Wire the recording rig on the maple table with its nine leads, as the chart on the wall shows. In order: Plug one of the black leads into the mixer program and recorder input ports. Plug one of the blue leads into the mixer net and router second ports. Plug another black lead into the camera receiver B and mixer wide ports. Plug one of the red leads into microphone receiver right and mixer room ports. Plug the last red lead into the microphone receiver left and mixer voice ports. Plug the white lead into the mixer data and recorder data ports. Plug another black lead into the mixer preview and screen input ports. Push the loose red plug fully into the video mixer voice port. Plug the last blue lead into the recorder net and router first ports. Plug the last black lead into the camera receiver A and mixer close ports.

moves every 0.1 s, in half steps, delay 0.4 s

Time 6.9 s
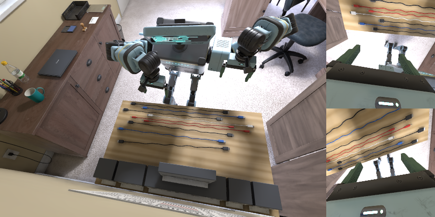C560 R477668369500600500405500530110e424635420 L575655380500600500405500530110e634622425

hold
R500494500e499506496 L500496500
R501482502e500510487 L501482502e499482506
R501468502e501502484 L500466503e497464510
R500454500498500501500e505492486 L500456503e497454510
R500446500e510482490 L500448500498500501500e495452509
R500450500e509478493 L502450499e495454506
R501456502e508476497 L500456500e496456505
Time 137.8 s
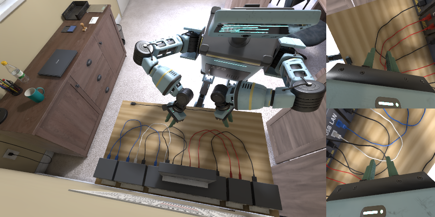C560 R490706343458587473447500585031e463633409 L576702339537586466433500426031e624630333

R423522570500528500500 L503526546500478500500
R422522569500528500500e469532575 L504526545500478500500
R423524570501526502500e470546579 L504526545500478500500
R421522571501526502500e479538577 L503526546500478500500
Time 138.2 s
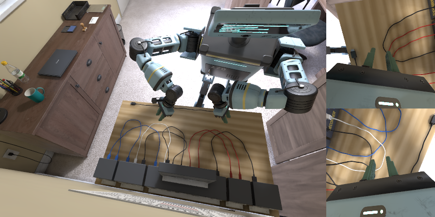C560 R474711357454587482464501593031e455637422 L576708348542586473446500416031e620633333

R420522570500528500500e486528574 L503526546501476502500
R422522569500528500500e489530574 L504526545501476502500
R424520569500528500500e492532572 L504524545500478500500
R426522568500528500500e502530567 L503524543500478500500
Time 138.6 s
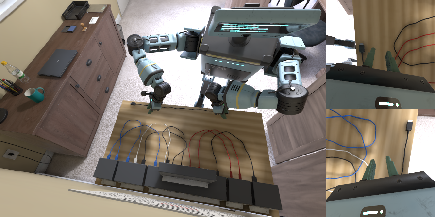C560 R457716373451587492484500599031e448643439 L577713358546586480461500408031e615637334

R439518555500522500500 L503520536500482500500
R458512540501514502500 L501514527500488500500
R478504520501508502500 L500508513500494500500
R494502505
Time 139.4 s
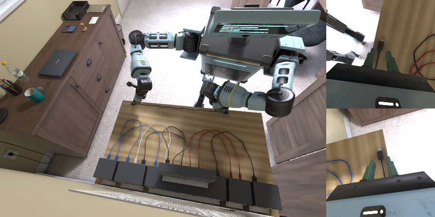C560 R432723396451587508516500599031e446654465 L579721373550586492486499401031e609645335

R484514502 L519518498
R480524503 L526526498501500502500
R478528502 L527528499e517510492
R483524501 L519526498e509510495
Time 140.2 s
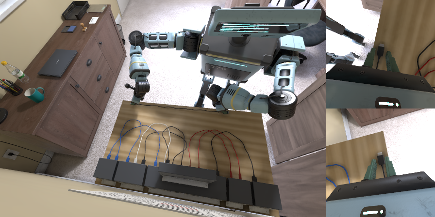C560 R427728396451587508516500599025e446654464 L585728373549587493486500401031e612648333

L500500500
hold
R500502500500500500475 L500502500500500500469
hold
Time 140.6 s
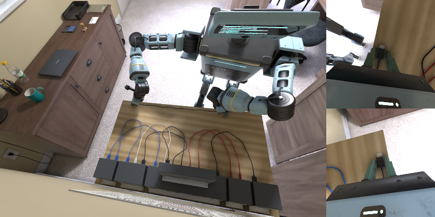C560 R426732396451587508516500599025e446655464 L586731372549587493486500401031e612649333

hold
hold
hold
hold
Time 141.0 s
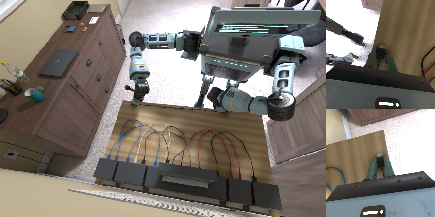C560 R426732396451587508515500599019e446655463 L586731372549587493486500401020e612650333

hold
R509484493500496500500 L501484494500504500500
R518466484500492500500 L503466485500508500500
R528450474500490500500 L507450477500510500500
R537440466500486500500 L509440470502514499500
R547442456500482500500 L511446461502518499500
R554456448502480499500 L514460453500520500500
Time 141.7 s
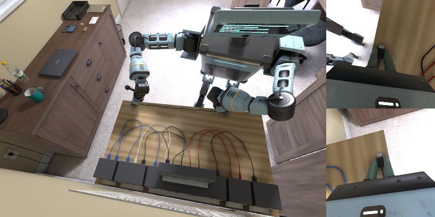C560 R426731396450587507514500599019e446655463 L586730372549587492484500401019e613649333

R563466441502478499500 L515472445500522500500
R571472435500476500500 L517482441500524500500
R576478431500474500500e507476431 L519488440499526498500e539478495
R579482429500472500500e511474426 L518492438497528500500
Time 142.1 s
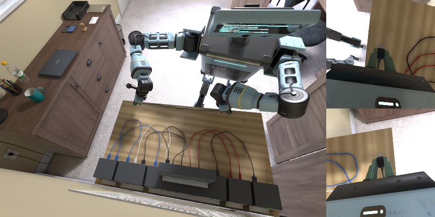C560 R436717387450587500502500600019e446651458 L588717364548587487472501404019e622639331

R580484427500472500500e514476426 L516494437498528501500
R580484427500472500500e518482425 L519496437500528500500
R580486427500472500500e522480427 L518496435500528500500
R580488427499472498500 L516496437500528500500
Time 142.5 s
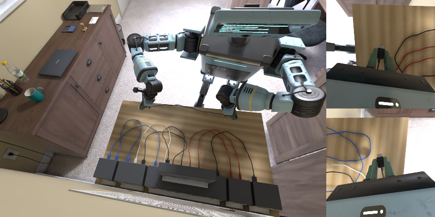C560 R449712374451587493485500599019e446648447 L591714353545587479457501410019e628636330

R579486429500472500500 L518496438500528500500
R582488429500472500500 L518496438498528501500
R582492429499472498500 L518498438498528501500
R582494429499472498500 L518498438500530500500
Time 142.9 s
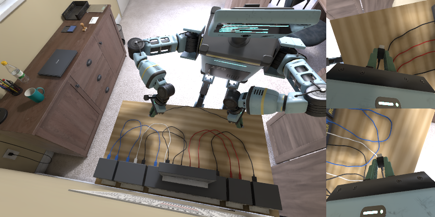C560 R467709358453587482464500593019e451643430 L595713338539587470438500421019e639634329

R580496427500472500500e548488435 L516496437500530500500
R583498428500472500500 L516496437500528500500e548498506
R583500428500470500500 L518496438500528500500e542494508
R583504428499470498500 L518496438500528500500
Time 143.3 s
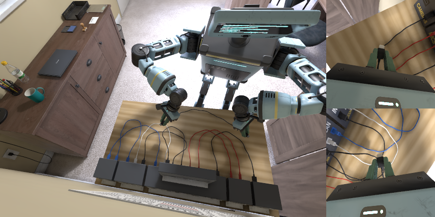C560 R485706342458587473445500584019e459641413 L598712324531587462423500437019e650633329

R582512429499472498500 L519500440501528502500
R582510429498472501500 L518498438501528502500
R583514431500472500500 L518498438500528500500
R580514430499472498500 L516498439500528500500
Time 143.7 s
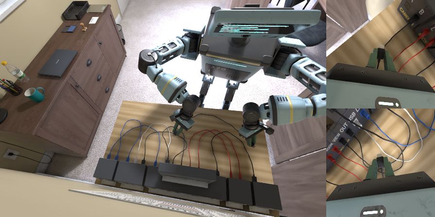C560 R506706323466587464426499567019e473640395 L602711309521587456409500458019e663633330

R574518432499472498500 L515502441500528500500
R568520434498472501500 L513508445500528500500
R557522443498474501500 L509514450498526501500
R545524450499476498500 L507520457498522501500
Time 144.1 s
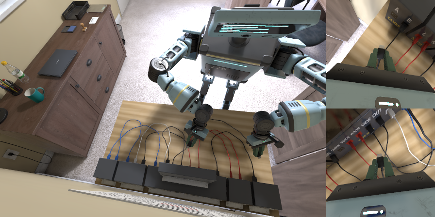C560 R524709307475587458414500550019e487644384 L606711295510588453402500479019e672635332

R533530451499476498500 L504528459500522500500e512526499
R526534455500478500500 L502532460500524500500e506536495
R519530462500482500500 L501530466500520500500
R513522475500486500500 L500522477500514500500
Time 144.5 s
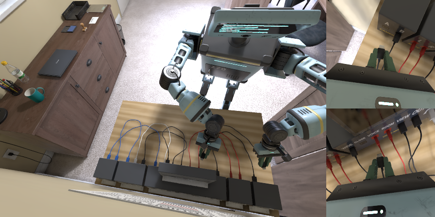C560 R537713295483587454406499534019e498649378 L608712284501588452400499497019e676637333

R506512488498492501500 L499510488500508500500
hold
hold
hold
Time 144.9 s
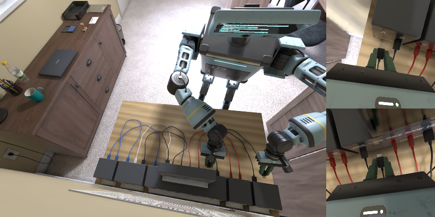C560 R544720285492587452401500517019e508657375 L609719275492588452401499515019e677644332

hold
hold
hold
R497500500
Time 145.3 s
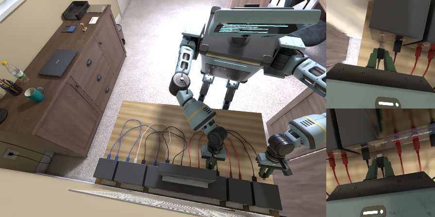C560 R545721284492587451401500514019e508657374 L608720274491588452401499517019e677644332

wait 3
R493500491 L504498489
R487500480 L506498478501500502500
R491502482500500497500 L504500479
R496502485 L501500484
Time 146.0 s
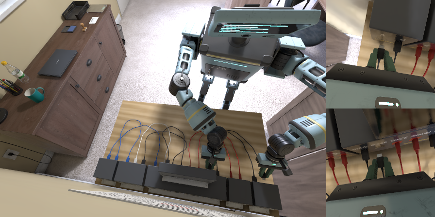C560 R544721284492587451401500514019e508657375 L608720274491588452401499517019e677644332

R498498484 L497498487
R499498486498500501500 L496498485
R499500486 L496500485
R496498482 L498500484
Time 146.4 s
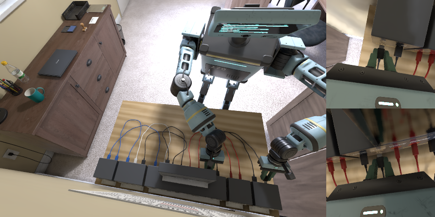C560 R542721280493587451401500515019e510658374 L609720270491588453401499517019e677644332

R498498478 L497500480
R497498477 L496500475
R498498478 L496500478496500501500
R500498487 L497500487
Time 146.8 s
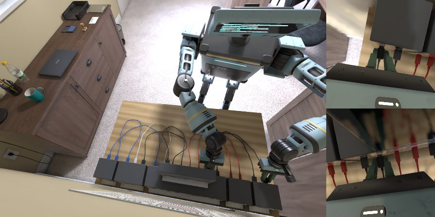C560 R542721278493587452401500515019e513660373 L609720268491588454401499517019e675645331

R501498494 L499500496
R501498504 L499500506
R502498506 L501500507
R502498506 L501498507
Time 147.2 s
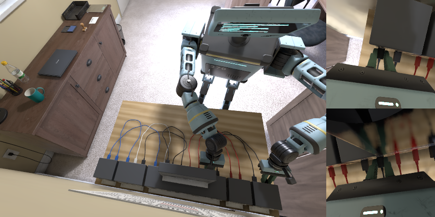C560 R542721277492588453401500515019e517661373 L609720267491588454401499517019e674645331

hold
hold
R502498506502500499510 L501498507501500502510
L501498507501500502509
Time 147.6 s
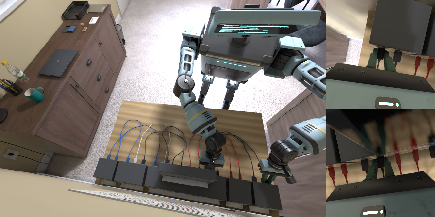C560 R542721277493587450401500515019e513660373 L609720267491587452401499517019e675645331

L501498507502500499500
hold
R499492506 L501494504
R501476514 L503476513
R501458530 L504456528
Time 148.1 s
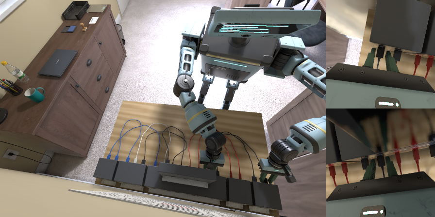C560 R542721278493587451401501515029e513660373 L609720268490587452401498517028e676645331

R499446551 L504446548e526468518
R496446566500500500531 L504448563500500500532
R492454575 L504456573
R490460579 L503462576
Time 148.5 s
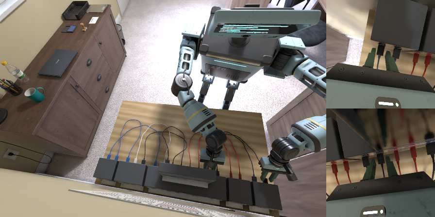C560 R542717280493587451401501515029e511657374 L609716270491588452401499517028e677644332

R490462581 L502466577
R488464583 L500466578
R488466583 L500466578e518482516
R489468574 L501472570e514482515
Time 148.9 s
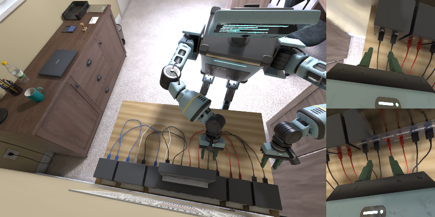C560 R541706295493586450401501515054e497647379 L610705284491587452401499517050e684638337

R493474556 L501480553e513490510
R497486535 L500488533e511504504
R498496514 Le503504500
R498500501501500502500 L501500502
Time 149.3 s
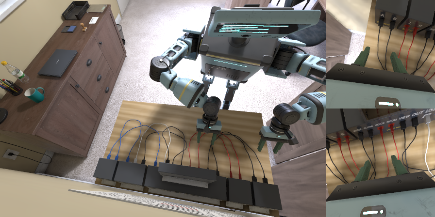C560 R539698313493586450401501515060e484640387 L611698301491587452401499517060e690635341

hold
R500500500 L500500500
hold
hold
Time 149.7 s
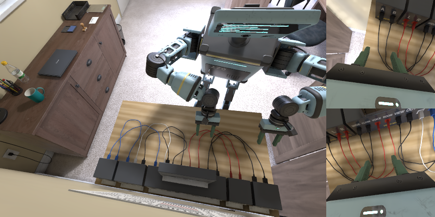C560 R538695319493587450401501515060e480636391 L611696307491587452401499517060e691634342

hold
hold
hold
hold
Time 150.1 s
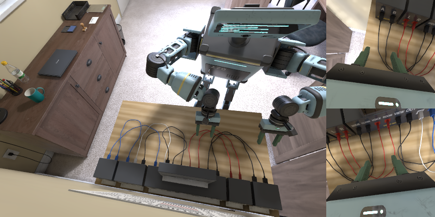C560 R538695319493587451401500514060e480636391 L611696307491588452401499517060e691634342

hold
hold
hold
hold
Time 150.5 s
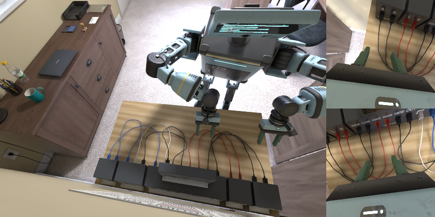C560 R538695319493587451401500514060e480636391 L611696307491588452401499517060e691634342

done
